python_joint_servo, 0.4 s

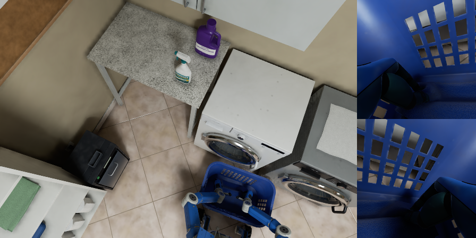R joints 46 31 -92 78 9 -59 133, 553 -109 82, 13 22 -97, 85 -53 0, 0, tips 19 34 125, 17 50 125, 7 45 63. L joints 46 32 -91 78 9 -59 133, 552 117 82, 14 -22 -97, -84 -55 1, 0, tips 20 -34 125, 17 -52 125, 7 -45 63. Torso joints 76. Base. Camera 246 414 2282, 33 11 -94, 32 -95 1
right.servo_j([0.811, 0.542, -1.602, 1.355, 0.154, -1.026, 2.313])
right.gripper.move(0.000)
right.move_thumb(0.019, 0.034, 0.125)
right.move_index(0.017, 0.050, 0.125)
right.move_middle(0.007, 0.045, 0.063)
left.servo_j([0.803, 0.558, -1.595, 1.366, 0.153, -1.030, 2.324])
left.gripper.move(0.000)
left.move_thumb(0.020, -0.034, 0.125)
left.move_index(0.017, -0.052, 0.125)
left.move_middle(0.007, -0.045, 0.063)
torso.move(0.076)
base.move(0.000, 0.000, 0.000)

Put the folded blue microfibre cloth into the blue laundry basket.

right.servo_j([0.740, 0.479, -1.607, 1.241, 0.074, -0.975, 2.350])
right.move_thumb(0.021, 0.077, 0.102)
right.move_index(0.026, 0.012, 0.100)
right.move_middle(0.007, 0.045, 0.062)
left.servo_j([0.733, 0.492, -1.600, 1.250, 0.074, -0.979, 2.361])
left.move_thumb(0.021, -0.077, 0.102)
left.move_index(0.025, -0.013, 0.100)
